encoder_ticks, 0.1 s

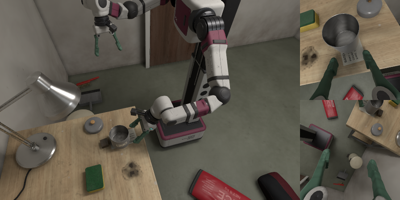R joints 80 -4 50 -149 114 -65, 508 88 1137, -1 28 -96, 98 21 5, 100. L joints 2 57 85 -120 52 -5, 468 432 917, 61 -1 -79, 0 -100 1, 69. Torso joints 817. Camera 522 857 1690, -17 -60 -78, -96 27 1
2954,2002,2613,351,3348,1309,100,2066,2696,3020,685,2636,1995,69,817

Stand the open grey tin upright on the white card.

2953,2002,2613,351,3348,1308,100,2071,2699,3015,687,2644,1992,100,817
